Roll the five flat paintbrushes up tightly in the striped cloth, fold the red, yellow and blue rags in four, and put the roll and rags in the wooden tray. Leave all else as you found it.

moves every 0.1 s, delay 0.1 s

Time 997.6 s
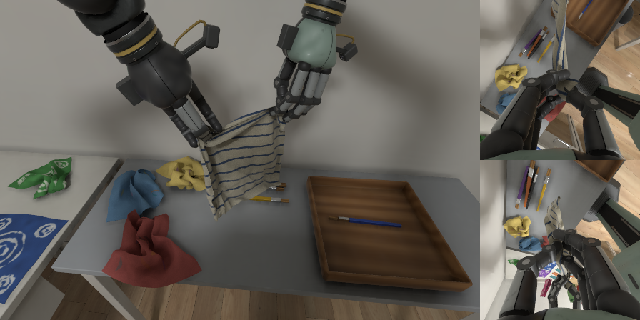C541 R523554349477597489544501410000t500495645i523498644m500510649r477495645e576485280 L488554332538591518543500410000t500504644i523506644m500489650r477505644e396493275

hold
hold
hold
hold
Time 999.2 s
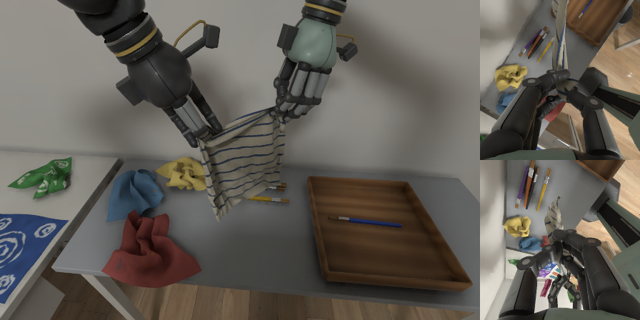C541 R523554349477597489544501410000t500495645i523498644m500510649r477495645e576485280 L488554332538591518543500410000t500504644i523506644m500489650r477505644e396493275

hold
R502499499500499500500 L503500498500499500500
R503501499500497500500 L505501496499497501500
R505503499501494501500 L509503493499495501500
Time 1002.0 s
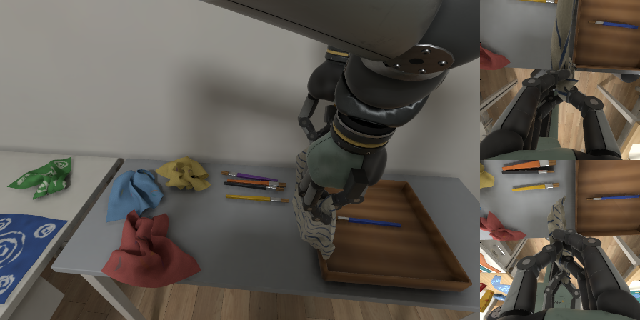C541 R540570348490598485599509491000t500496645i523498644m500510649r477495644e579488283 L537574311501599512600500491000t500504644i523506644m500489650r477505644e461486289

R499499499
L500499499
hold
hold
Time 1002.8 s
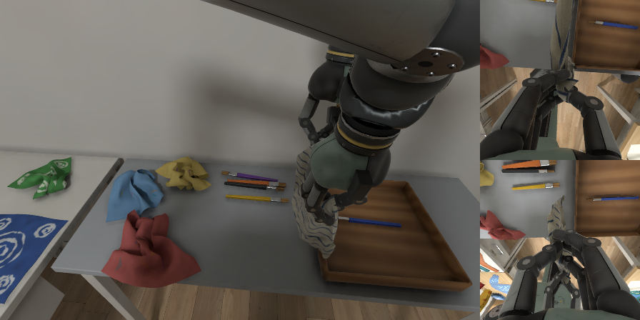C541 R541570348490598485599509492000t500496645i523498644m500510649r477495644e579489283 L538575310501599512600500491000t500504644i523506644m500489650r477505644e463486289

R499502499e500504505 L499502499
R499505499500500499500e502507508 L499506499
R500511499e504510510 L499512498
R499515499500500498500e505510510 L499516498499499500500
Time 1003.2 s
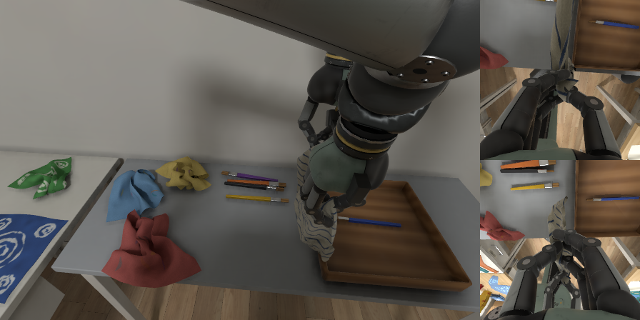C541 R541572348490598485599508492000t500496645i523498644m500510649r477495644e580490285 L538577311501599513600500491000t500504644i523506644m500489650r477505644e463486289

R498520498e504510510 L498520498
R497521498500500498500 L496522498
R494522498500501498500 L493523497500500498500
R489520499 L489522497500500497500
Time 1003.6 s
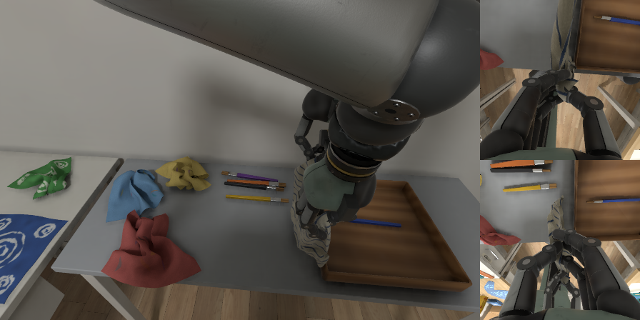C541 R540581347493599485600506492000t500496645i523498644m500510649r477495644e582494288 L537586310501599512600500492000t500504644i523506644m500489650r477505644e464490293

R484519500501500499500 L483519498500500496500
R481516500 L480516498499500496500
R480514499 L479515498499500496500
R480514499 L479515498500500496500
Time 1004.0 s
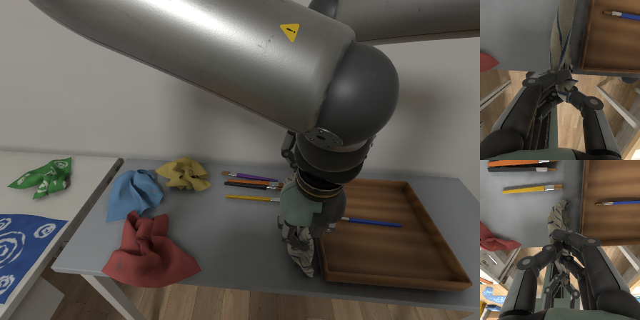C541 R534589347494599485600505492000t500496645i523498644m500510649r477495645e581498293 L530594310507599511600494492000t500504644i523506643m500489650r477505644e457494299

R480514500 L480515498500500496500
R481515500 L480515498499500497500
R481515500 L480515499499500497500
R481515500 L480515499500500497500
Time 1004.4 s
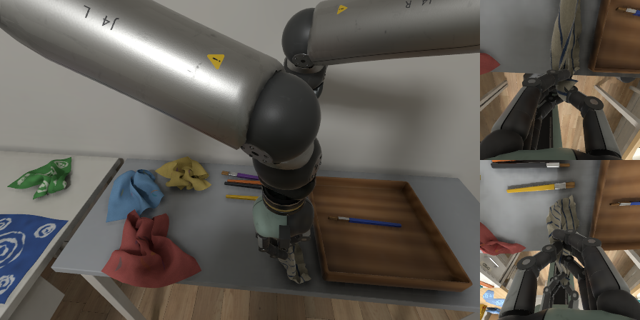C541 R525596347494599485600505492000t500496645i523498644m500510649r477496645e577502297 L522601310512599511599489493000t500504644i523506643m500489650r477505644e446497304

R482515500 L480514498500500497500e481507504
R482515500 L481514498499500498500
R482515500 L481515498499500498500
R482515500 L482515498500500497500
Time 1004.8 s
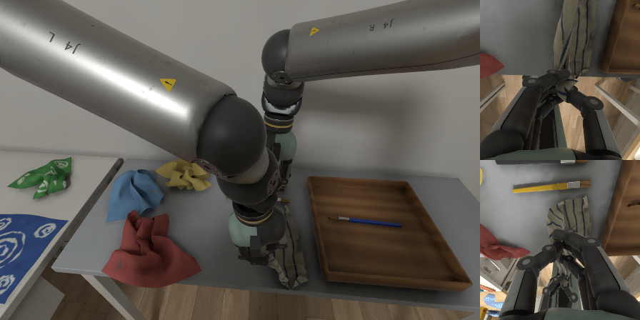C541 R517603347494599485600505492000t500496645i523498644m500510649r477496645e572506301 L514607310516598511599485493000t500504644i523506643m500489650r477505644e438500306

R483516500 L481516499500500497500
R483517500 L482516499499500498500
R484518500 L483516498499500498500
R485518500 L484516498500500498500
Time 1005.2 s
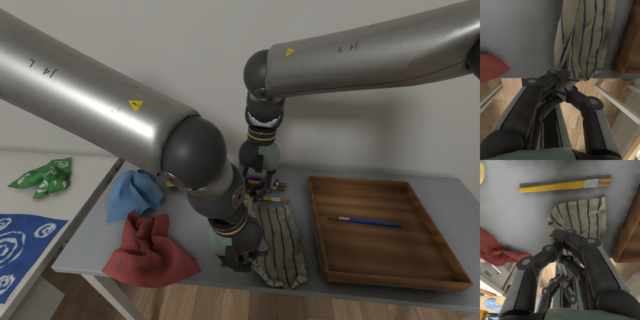C541 R509611347494599485600505492000t500496645i523498644m500510649r477496645e567511305 L506614310520597510598481493000t500504644i523506643m500489650r477505644e429506309

R485518500 L484516499500500498500
R485517500500500500500 L484516499500500497500
R485518501 L484516499500500497500
R485519500 L484516499499500498500
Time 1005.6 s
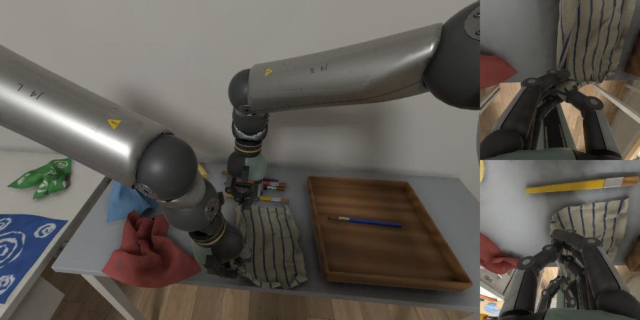C541 R502619348494599485600505492000t500496645i523498644m500510649r477496645e561517308 L499622310524597511597477493000t500504644i523506643m500489650r477505644e420512310

R485518500 L485515499499500498500e483512499
R486517501 L485514499e484512499
R487516501 L486513500
R489514501 L488511500
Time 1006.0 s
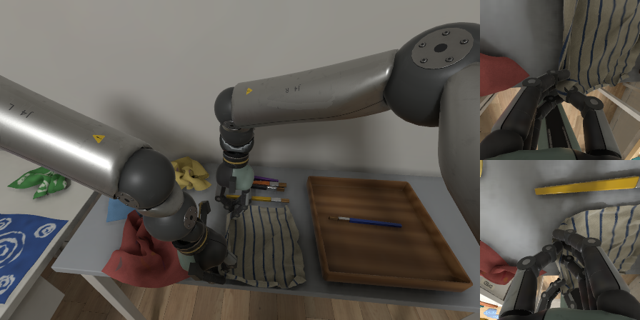C541 R496628348494599485600505492000t500496645i523498644m500510649r477496645e555524310 L492629310526596510596474493000t500504644i523506643m500489650r477505644e412518310

R493509500 L492508499500500499500
R496505500 L496504499
L498501499
L500500499
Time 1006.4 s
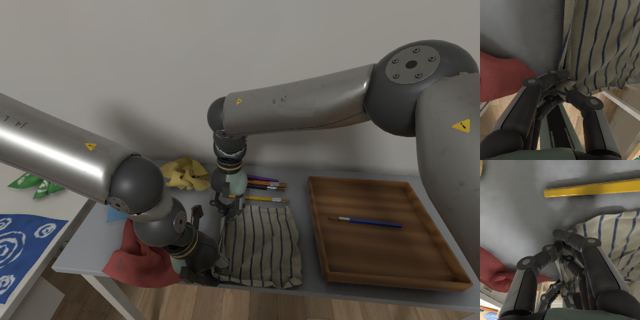C541 R493632348494599485600505492000t500496645i523498644m500510649r477496645e551527311 L489632310527596510596473493000t500504644i523506643m500489650r477505644e407522309

hold
R501499499
Rt500511494 L501500499500500501500m500517493
Rt500504496i500505501m500491496r500504500 Lt500496497i500494502m500511495r500495501
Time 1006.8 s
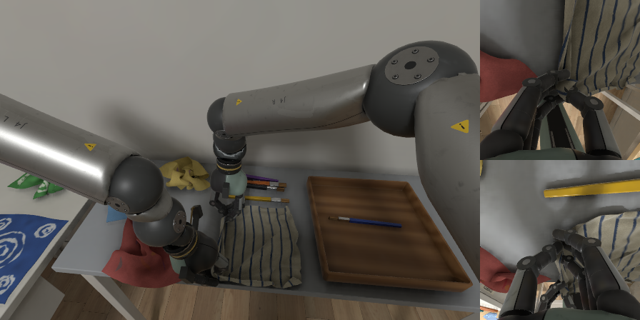C541 R492632348494599485600505492000t500496645i523498644m500510649r477496645e551528311 L489632310527596510596473493000t500504644i523506643m500489650r477505644e407522309

Rt500491499i500515502m500502497r500516501 Lt500508500i500483503m500500496r500484503
Rt500483501i500519503m500510498r500519501 Lt500516501i500483502m500493497r500479503
Rt500482501i500518502m500512498r500520501 Lt500517502i500482502m500491497r500482502
Rt500487501 Lt500513501i500487501
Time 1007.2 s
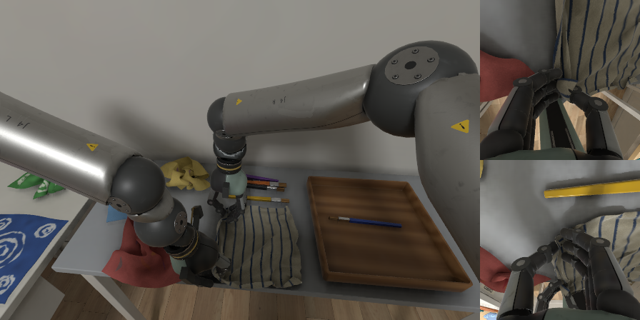C541 R492632348494599485600505492011t500486645i523512646m500515647r477511646e551528311 L489632310527596510596474493008t500512644i523492646m500487647r477489647e408522310

Rt500494500m500504500 Lt500506500m500496500
Lm500499500
Lr500499500
hold
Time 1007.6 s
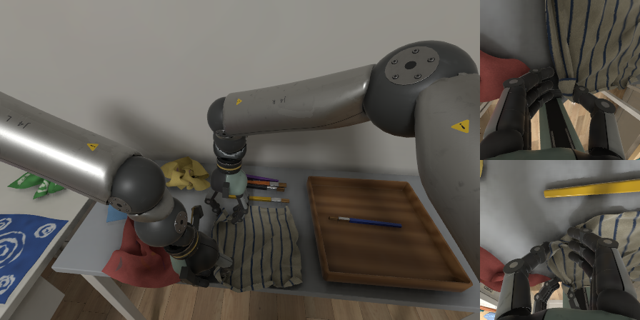C541 R493632348494599485600505492026t500477645i523520647m500521646r477521646e551528311 L489632310527596510596474493022t500521645i523482647m500481647r477482647e408522310

L500499499
R500499499 L499499499
R498499499 L498499500
R495499499 L495499501500500501500
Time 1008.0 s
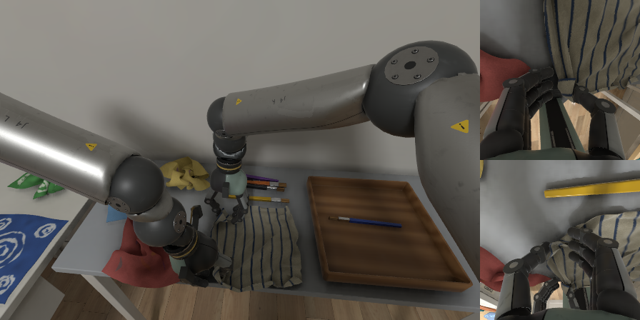C541 R492632348494599485600505492026t500477645i523521647m500521647r477521646e550528311 L488632310527596510596474493022t500521645i523481647m500481647r477481647e407522310

R493499500501500501500 L493499501500500504500e499503501
R492499500502500503500 L494499501500501510500e515500508
R493499500503500505500 L495499501501501515500
R494499500503500505500 L495498501501500517500
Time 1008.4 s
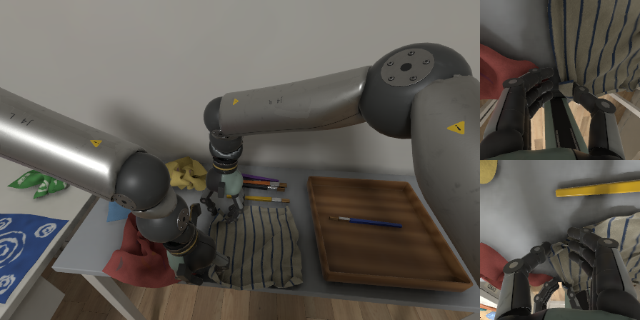C541 R489632349491599487599508492026t500477645i523521647m500521647r477521646e550528311 L486632311517598509598483493022t500521645i523481647m500481647r477481647e409522310

R494498501503500505500 L495497501501500517500
R491499500504500505500 L493497501500500518500
R491499501504501505500 L493497502500500516500
R490498502 L493496501500500510500
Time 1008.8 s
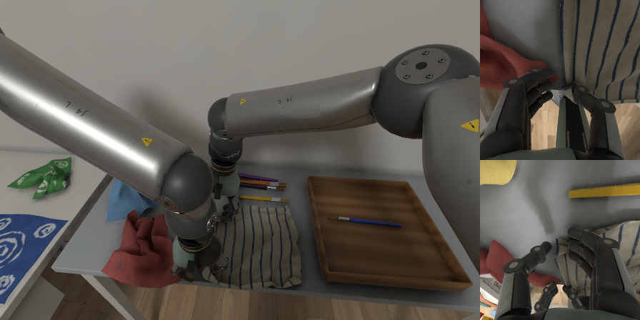C541 R485632349484598492599515492026t500477645i523521647m500521647r477521646e553529312 L482631311492599509599509492022t500521645i523481647m500481647r477481647e427516314

R488497502 L492496501
R486496502 L491494501
R487495502 L492492501
R492492502 L495490501
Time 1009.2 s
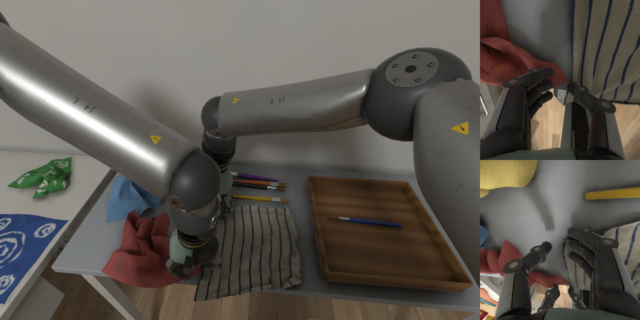C541 R480630351482598493598517492026t500477645i523521647m500521647r477521646e551529312 L478629312487599509599514493022t500521645i523481647m500481647r477481647e431514314

R497488502 L497489501
R499486501 L499487501
R500485501 L500487501
R500486500 L499487501
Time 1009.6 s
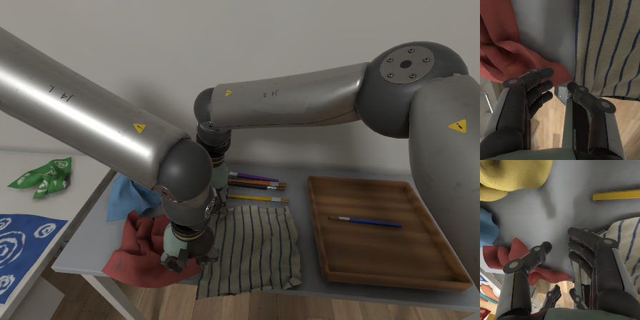C541 R478626352482598493598517492026t500477645i523521647m500521647r477521646e548528311 L477624313487599509599514492022t500521645i523481647m500481647r477481647e427511311

R499486501 L499487501
R499485501 L500487501
R500485501 L500488501
R500486501 L500487501e499491493
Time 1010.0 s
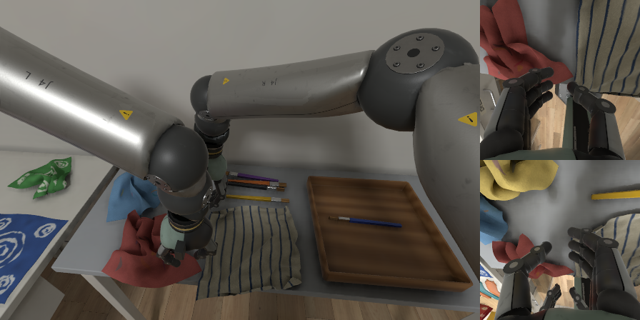C541 R477620353482598493598517492026t500477645i523521647m500521647r477521646e548525310 L476619314487599509599514492022t500521645i523481647m500481647r477481647e424508309

R500486501 L500488500e499491493
R500485500 L500487500e497493493
R500486500 L500487501e496495494
R499487500 L500489501e497496496
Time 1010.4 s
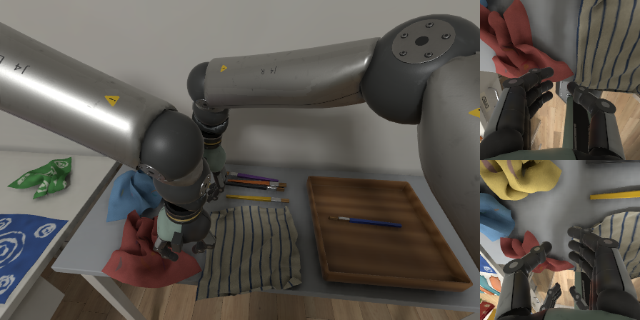C541 R477614354482598493598517492026t500477645i523521647m500521647r477521646e547522308 L476614315487599509599514493022t500521645i523481647m500481647r477481647e423504305

R500488501 L500490500e498497496
R500492500 L500493500e499498497
R501495499 L501495500e500500499
hold
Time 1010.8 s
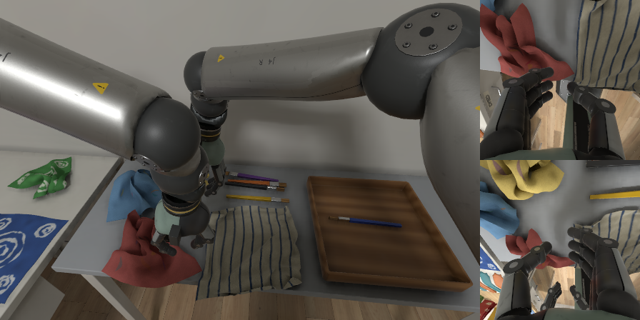C541 R476610354482598493598517492026t500477645i523521647m500521647r477521646e546519307 L475610315487599509599514492022t500521645i523481647m500481647r477481647e421502303

R501499499
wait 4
R502499499
R503499499 L502499499
hold
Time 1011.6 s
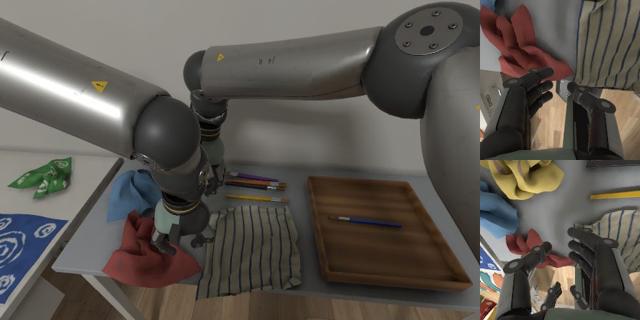C541 R476610354482598493598517492026t500477645i523521647m500521647r477521646e546519307 L475610315487599509599514492022t500521645i523481647m500481647r477481647e421502303

hold
R501499498
hold
R502499499 Lt500503500i500497500m500497500r500496500
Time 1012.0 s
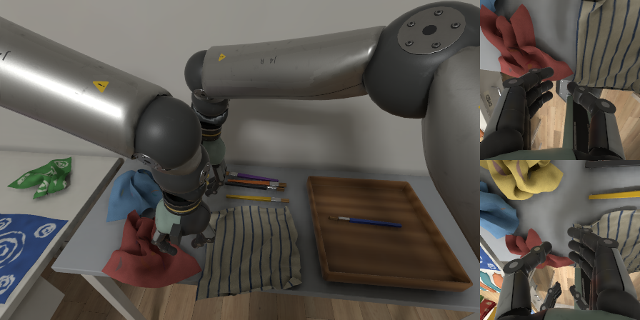C541 R477610354482598493598517492026t500477645i523521647m500521647r477521646e546519307 L476610315487599509599514492022t500521645i523481647m500481647r477481647e421502303

R504499500500502500500 L500499500500498500500t500506500i500493500m500493500r500493500
R507499500500505499500 L498498502500495499500t500509500i500490500m500490500r500490500
R511499501500509498500 L496496505500491498500t500511500i500489500m500489500r500489500
R515498502500512497500 L494495507500488498500t500512500i500488500m500489500r500489500
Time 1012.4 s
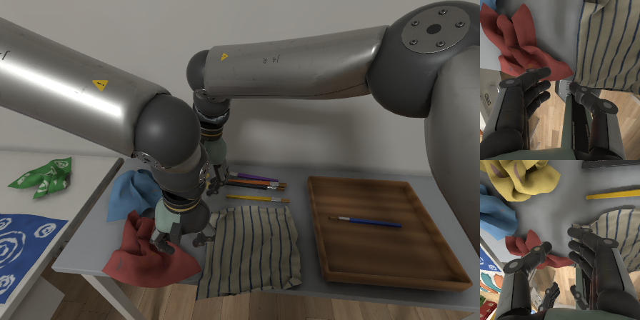C541 R478610354483598493598516488026t500477645i523521647m500521647r477521646e547519307 L475610316487599509599513496033t500526645i523475647m500475647r477475647e420502303

R518498502500514497500 L492495508500485497500t500511500i500490500m500490500r500490500
R518499502500515496500 L492495508500485497500
R519499503500515496500 L492495508499484497500
R519498502500515496500 L492495509499484497500
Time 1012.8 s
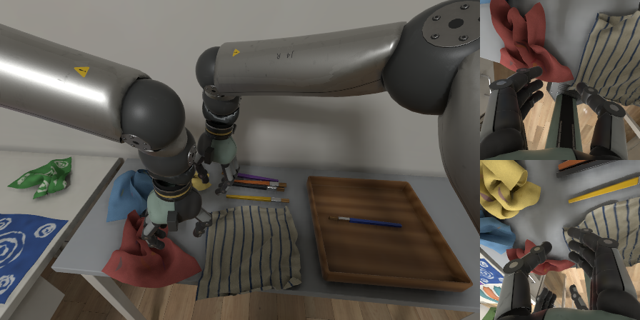C541 R485609356487599496594512469026t500477645i523521647m500521647r477521646e551518308 L471608320490599506598509517056t500538645i523463647m500463647r477463647e414504302

R519498503500516496500 L492495509500484497500
R519498503500516496500 L492495509500484497500
R519499502500516496500 L493495509500484497500
R519499502500515496500 L494496509499484497500e490503496
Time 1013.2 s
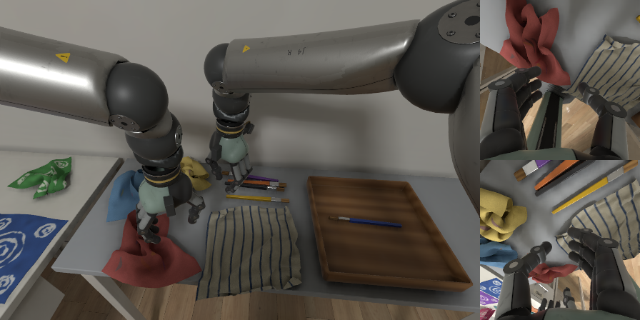C541 R493609358492600499585506447026t500477645i523521647m500521647r477521646e555518308 L468606324494600503592505540059t500539645i523462647m500462647r477462647e407507300

R519500503500515496500 L495496510499484497500
R519501503500516496500 L496496511500484497500
R518502502500516497500 L496497512502484497500
R517502501500516498500 L497497514503484497500
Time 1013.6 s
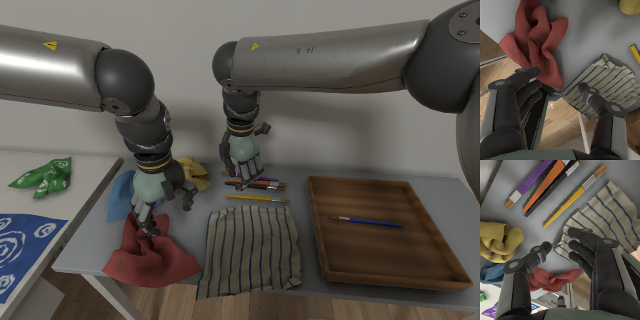C541 R501609360497600500570502429026t500477645i523521647m500521647r477521646e557518308 L465604329498600500579501561059t500539645i523462647m500462647r477462647e403508298

R516502500500515499500 L498497516504485497500
R515503501500515500500 L500498517505485497500
R515503501500516500500 L502499518506484498500
R514503500500517500500 L503500519506485498500
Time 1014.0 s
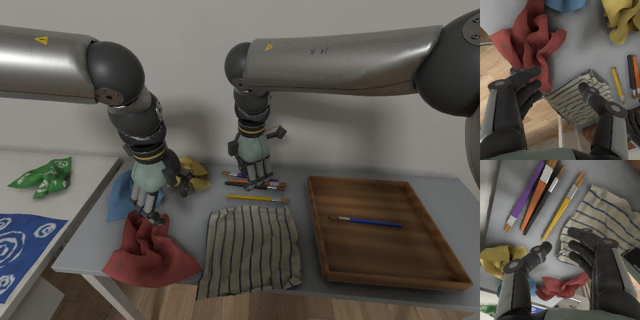C541 R508611361499600500551501414026t500477645i523521647m500521647r477521646e562520309 L463604336502600506562494578059t500539645i523462647m500462647r477462647e399511298

R514504500500516500500e506500500 L504500519505485498500
R515505500500516500500e506498499 L504500519505484497500
R515504500500516500500e508502501 L503500519506484497500
R514504500500516500500e509506502 L503500519506485498500
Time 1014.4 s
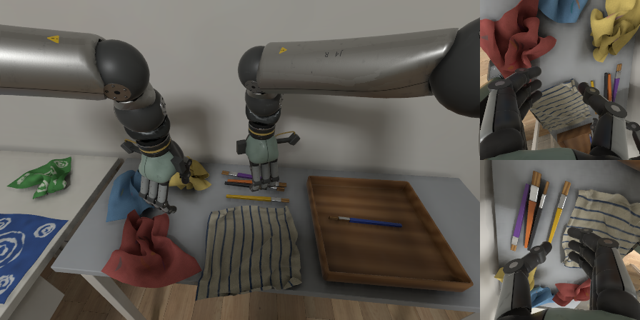C541 R514613362499600500529500404026t500477645i523521647m500521647r477521646e566520309 L465604345503599514542486590060t500540645i523462647m500462647r477462647e400512299

R514505500500516500500 L504500519505485498500
R514505500500515500500 L504500518505485498500e508500506
R513504500500514500500 L504499516505487498500
R510503499500511500500 L503499512504490498500
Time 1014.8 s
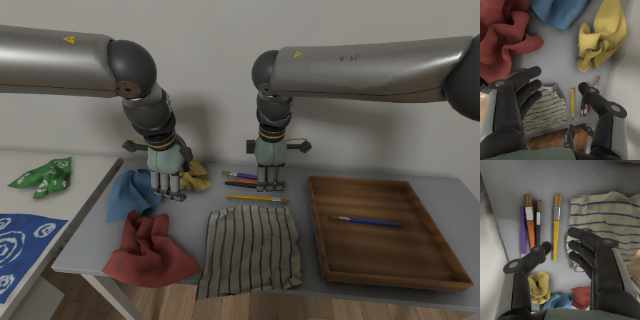C541 R520615362499600500505500400026t500477645i523521647m500521647r477521646e571522310 L465604354502598522520478596060t500540645i523462647m500462647r477462647e403513302

R506502499500507500500 L502499507502493499500
R503500499500504500500 L501499504501496499500
hold
R501499499 L500499499501500500500
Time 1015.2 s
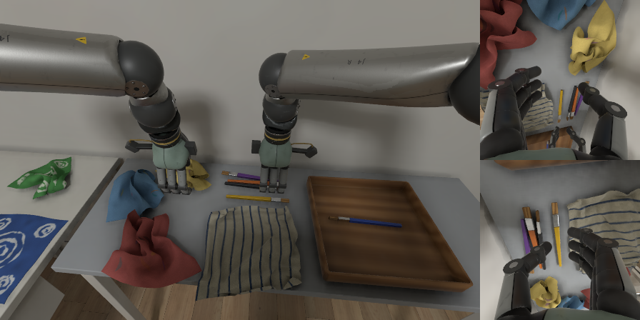C541 R522616363499600500493500400026t500477645i523521647m500521647r477521646e574524310 L466605358502597525508474596060t500540645i523462647m500462647r477462647e404513303

hold
hold
Rt500498501i500504501m500502501r500503501
Rt500486504i500520504m500513503r500520504
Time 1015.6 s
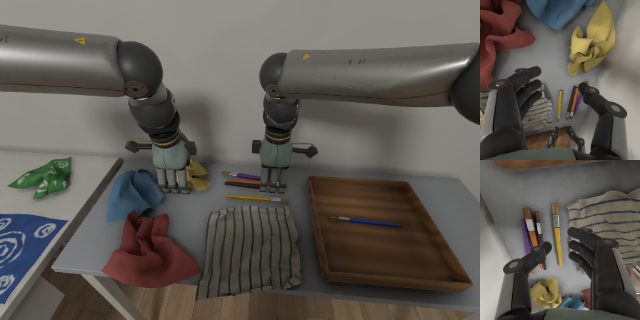C541 R523616363499600500492500400026t500477645i523521647m500521647r477521646e574524310 L466604358502596526508474596060t500540645i523462647m500462647r477462647e404513303

Rt500472505i500543502m500532504r500550500
Rt500458501i500566488m500544500r500562491
Rt500461497i500559480m500539496r500558480
Ri500533485
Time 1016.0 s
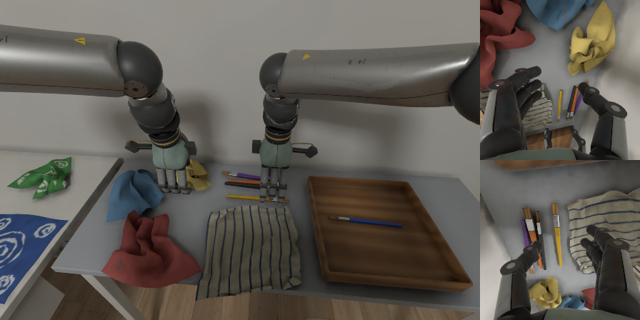C541 R523616363500600500492500400079t500454650i523563650m500550651r477565649e574524310 L466605358502596526508474596060t500540645i523462647m500462647r477462647e404513303

Rt500483496i500514491r500516489
Ri500507495m500504499r500508494
Ri500506495
Rt500502499i500505496m500496500
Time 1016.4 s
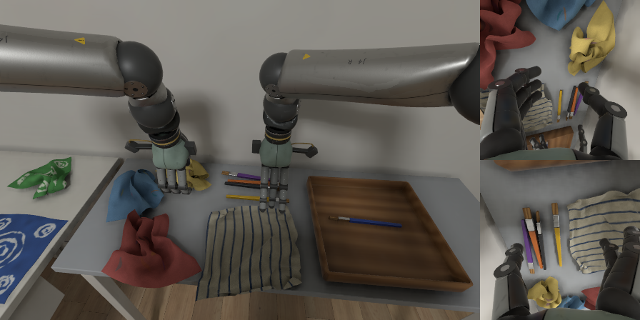C541 R523616363499600500492500400126t500426646i523598633m500573646r477600631e574524310 L466605358502596526508474596060t500540645i523462647m500462647r477462647e404513303

Rt500507499m500492500
Rt500510499m500490500
Rt500510500m500490500
Rt500509500m500490500
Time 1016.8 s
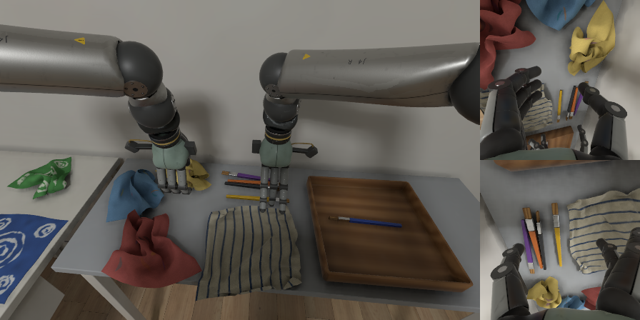C541 R523616363500600500492500400117t500432645i523603629m500566647r477603629e574524310 L466605358502596526508474596060t500540645i523462647m500462647r477462647e404513303

Rt500508500m500489500
Rt500506500m500489500
Rt500506500m500489500
Rt500507499m500489496
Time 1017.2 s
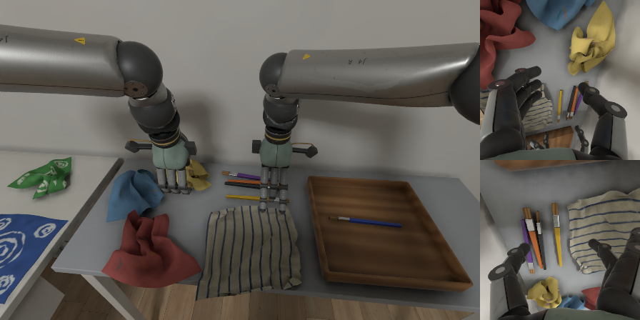C541 R523616363499600500492500400094t500441646i523603629m500553647r477603629e574524310 L466605358502596526508474596060t500540645i523462647m500462647r477462647e404513303

Rt500508499m500488492
Rt500508499m500489488
Rt500508498m500490488
Rt500509495m500490492
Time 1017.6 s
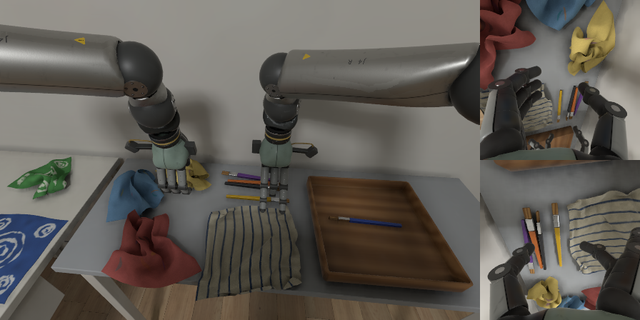C541 R523616363500600500492500400070t500449645i523603629m500537639r477603629e574524310 L466605358502596526508474596060t500540645i523462647m500462647r477462647e404513303

Rt500510492m500490496
Rt500510489m500490499
Rt500510488m500494499
Rt500509492m500496500
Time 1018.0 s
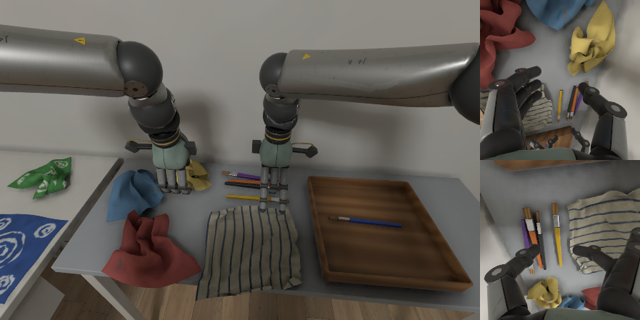C541 R523616363499600500492500400046t500462637i523603629m500525631r477603629e574524310 L466605358502596526508474596060t500540645i523462647m500462647r477462647e404513303

Rt500508496
Rt500507499m500499500
Rt500506500
Rm500499499
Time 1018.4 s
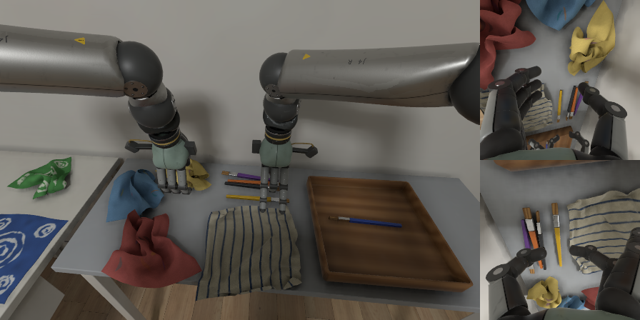C541 R523616363500600500492500400032t500472629i523603629m500521631r477603629e574524310 L466605358502596526508474596060t500540645i523462647m500462647r477462647e404513303

Rt500504499i500498502m500495498r500499501
Rt500502500i500499500m500499500r500500499
Rm500498500r500499500
Ri500501499m500502501r500501499
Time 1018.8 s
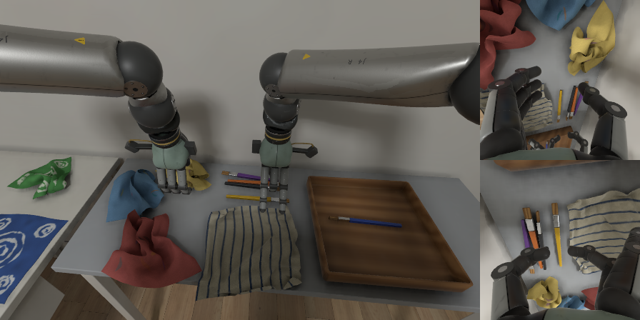C541 R523616363500600500492500400025t500476628i523602630m500519630r477602630e574524310 L466605358502596526508474596060t500540645i523462647m500462647r477462647e404513303

Rt500501500
Rr500503498
Rr500504497
Rm500501500r500502498
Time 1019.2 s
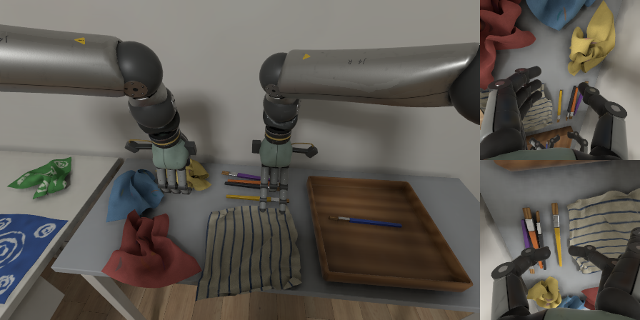C541 R523616363500600500492500400026t500477629i523603629m500520631r477601631e574524310 L466605358502596526508474596060t500540645i523462647m500462647r477462647e404513303

hold
Rr500501499
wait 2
R499502499
R498506500
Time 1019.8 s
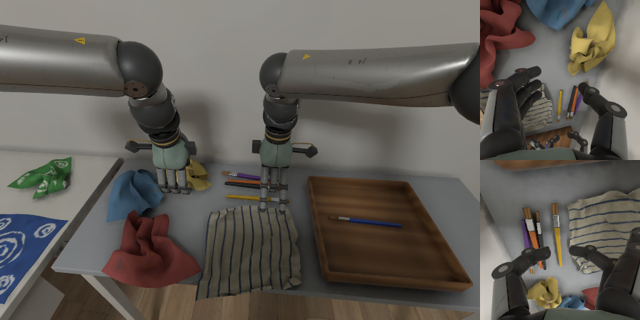C541 R523616363500600500492500400026t500477629i523603629m500521631r477601630e574524310 L466605358502596526508474596060t500540645i523462647m500462647r477462647e404513303

R496512501499500500500
R493516502498500500500
R492519502498500500500
R492519502499500500500
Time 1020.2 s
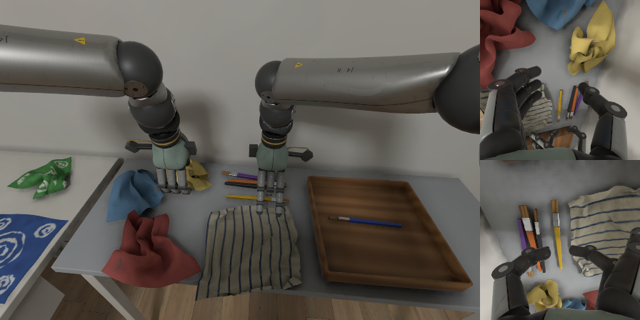C541 R520621364499600498492498400026t500477629i523603629m500521631r477601630e571527312 L466604358502596526508474596060t500540645i523462647m500462647r477462647e404513303

R493519502499500500500
R493518502499500500500
R494520501499500500500
R496519500499500500500
